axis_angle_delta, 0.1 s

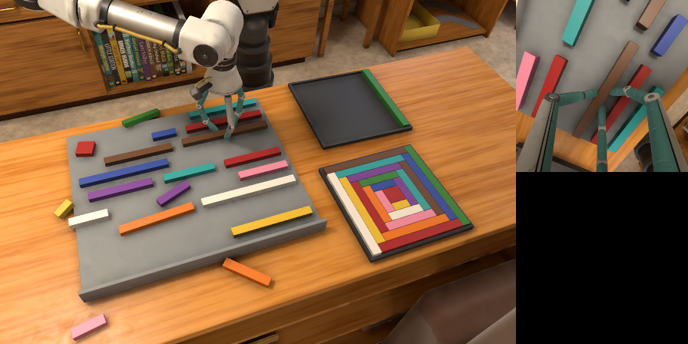R 423 -221 24, 0 0 -100, -100 0 0, 28, tips 0 -17 200, 19 12 200, -20 11 199. Base. Camera 1135 -414 776, -58 24 -78, 33 94 4

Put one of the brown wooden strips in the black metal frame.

position: -0.5 1.6 2.8; rotation: 0.81 -0.49 0.32 0.1; gripper: 1.3; thumb: 0.0 0.9 -0.3; index: -0.1 -0.7 -0.1; middle: 0.2 -0.7 -0.2
base: 0.0 0.0 0.0
